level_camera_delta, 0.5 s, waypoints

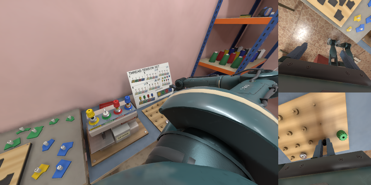R 262 508 493, -1 100 -1, 86 1 51, 13. L -436 228 -158, 0 100 0, 63 0 78, 110. Base. Head -51 37. Camera 1340, 0 60 80, 100 0 0

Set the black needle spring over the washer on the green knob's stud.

R453413479500500500496 L500500500 E501500
